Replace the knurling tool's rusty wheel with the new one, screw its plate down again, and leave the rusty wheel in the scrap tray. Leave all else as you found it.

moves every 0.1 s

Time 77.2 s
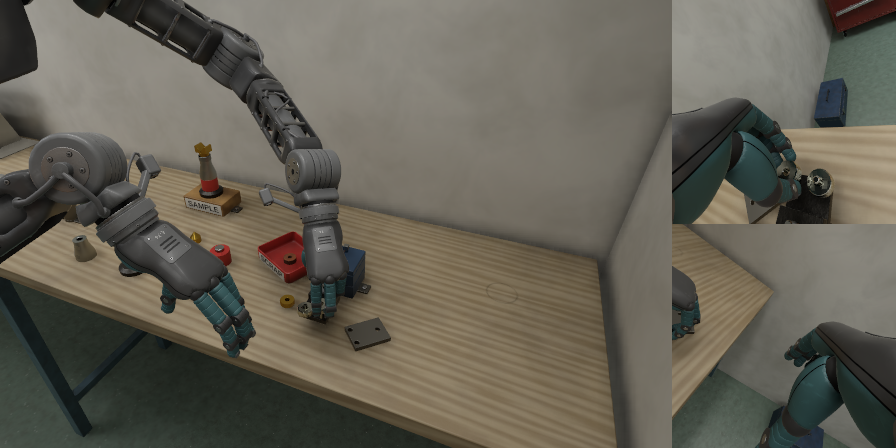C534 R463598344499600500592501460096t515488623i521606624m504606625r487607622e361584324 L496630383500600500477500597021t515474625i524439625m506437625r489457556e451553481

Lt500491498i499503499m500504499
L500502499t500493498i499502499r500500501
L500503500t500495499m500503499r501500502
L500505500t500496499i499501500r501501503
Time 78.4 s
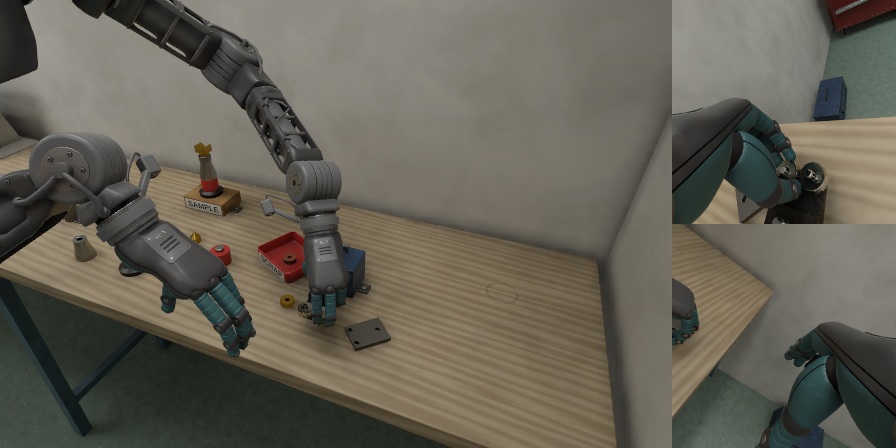C534 R463598344499600500592501460096t515488623i521606624m504606625r487607622e361584324 L496635383500600500477500597020t516473624i524439625m507437625r490457557e450555479

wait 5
L500500501t500488498i499505499m499506498
Lt500496499i500502499m500502499
Lt500501500i500499500m500499500
L500499500t500503500i500497500m501497500
L500492500t500503500i500497500m500497500
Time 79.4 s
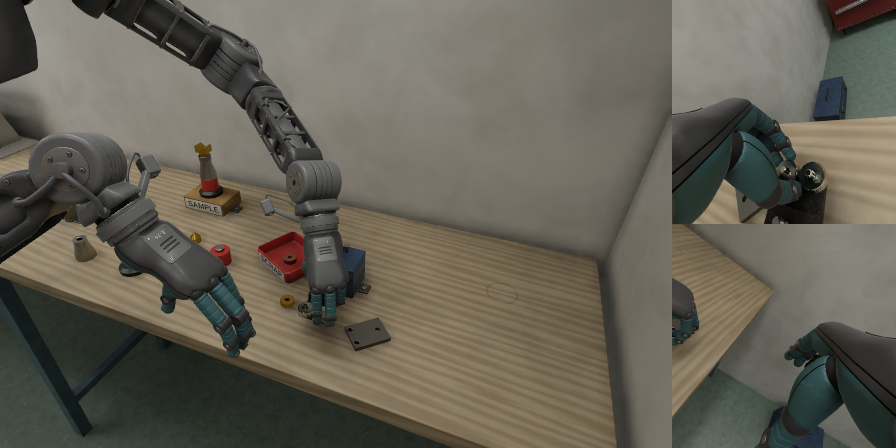C534 R463598344499600500592501460096t515488623i521606624m504606625r487607622e361584324 L496635383500600500477500597024t516475624i524437625m507435625r489457556e450555479

L500485500t500500499i499500500m500500499
L501480500t500505500i500493500m500493500r500501502
L503481500500499500500t500516500i500480500m500481500r500501505
L510488499500498500500t500515500r501502506
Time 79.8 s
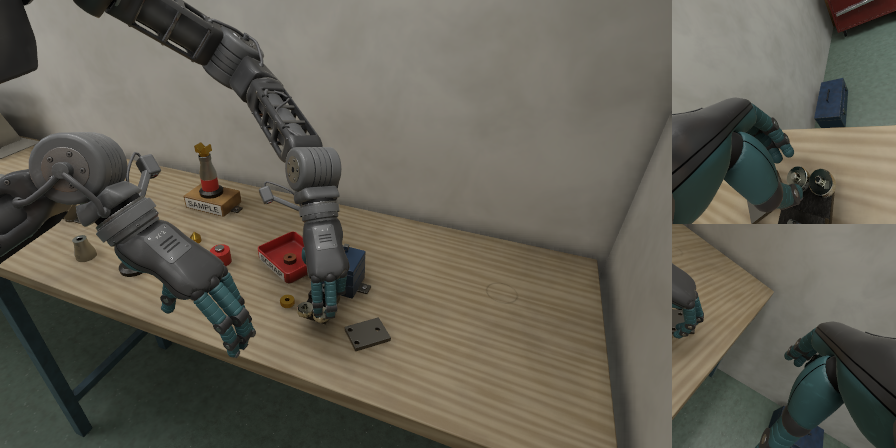C534 R463598344499600500592501460096t515488623i521606624m504606625r487607622e361584324 L496628383500600500476500597040t515482624i524428625m507426625r489458558e451552482

L518496500500497500500i500488500r501502506
L527505499500497500500r500501505
L533511499500496500500r500500503
L533514498500495500500r500500502
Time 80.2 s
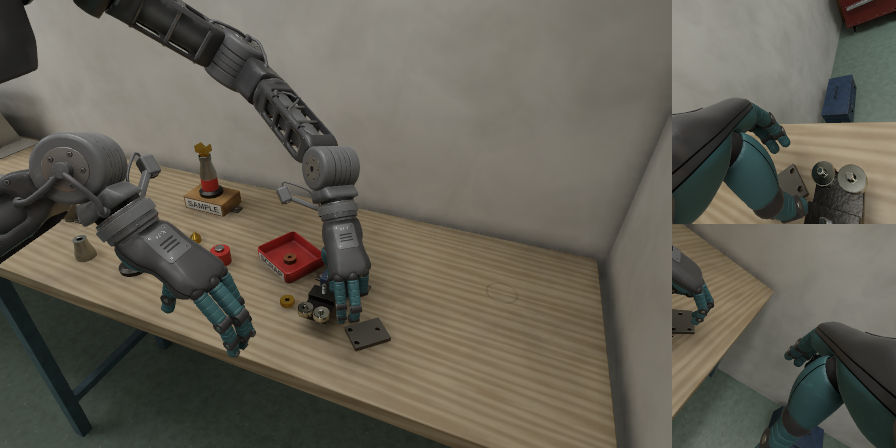C534 R463598344499600500592501460096t515488623i521606624m504606625r487607622e361584324 L506629383500600500472500596061t515492624i524416625m507415625r490460565e453553476

L530515499500495500500
L522515499
L515513500500498499500
L507508500500498499500
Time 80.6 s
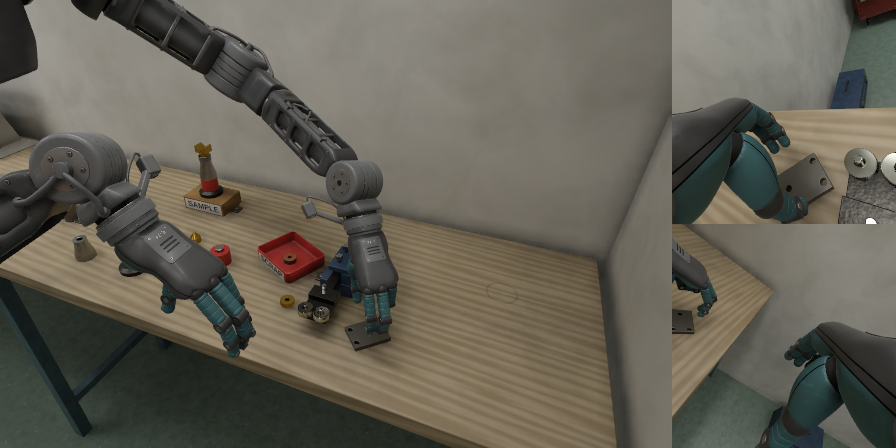C534 R463598344500600500592501460096t515488623i521606624m504606625r487607622e361584324 L516635382500600500468500595061t515492624i524416625m507415625r490460566e455555468

hold
hold
hold
L499507499
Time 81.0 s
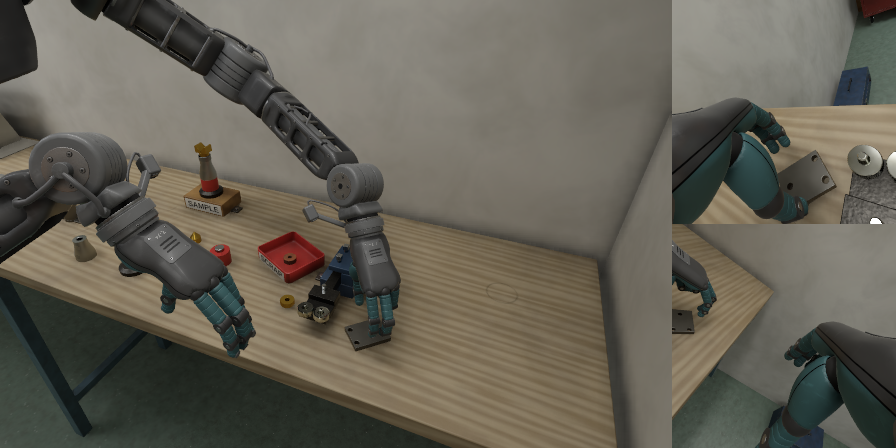C534 R463598344499600500592501460096t515488623i521606624m504606625r487607622e361584324 L516636382500600500466500594061t515492624i524416625m507415625r490460566e454556468

L498514499500499500500
L498519499
L500519500
L501516501
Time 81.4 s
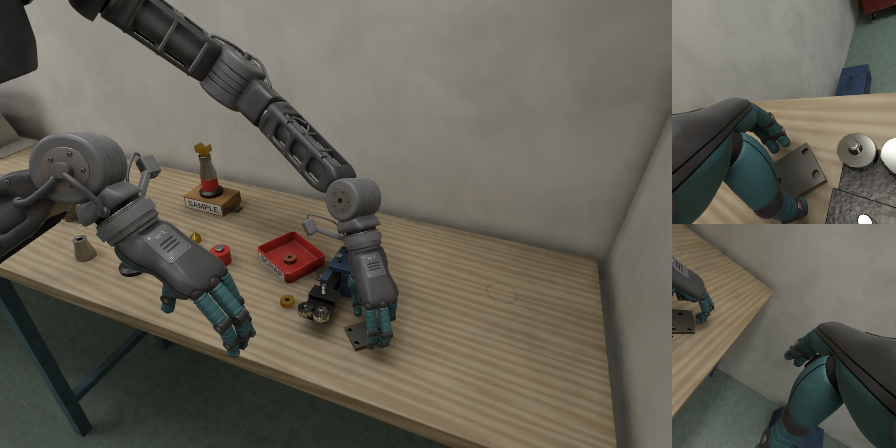C534 R463598344499600500592501460096t515488623i521606624m504606625r487607622e361584324 L516643382500600500466500594061t515492624i524416625m507415625r490460566e453558465

L500512500t500494500i500505500m500505500
L500507500
Lt499494500i500505500m500505500
Lt499494500i500505500m500505500
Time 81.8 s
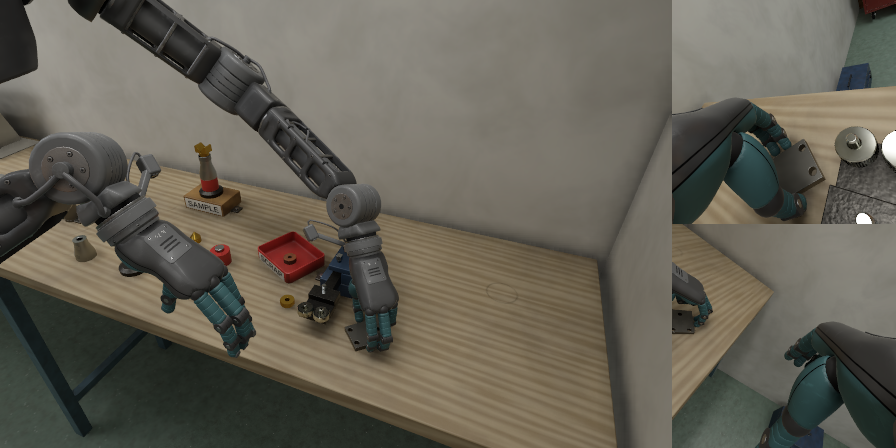C534 R463598344500600500592501460096t515488623i521606624m504606625r487607622e361584324 L516645382500600500466500594053t515488624i524421625m507420625r490460566e453559463

Lm500505500
Li499500500m500504500
Lt500497500i499501500m500501500
Lt500491500i499504500m500502500r500500498
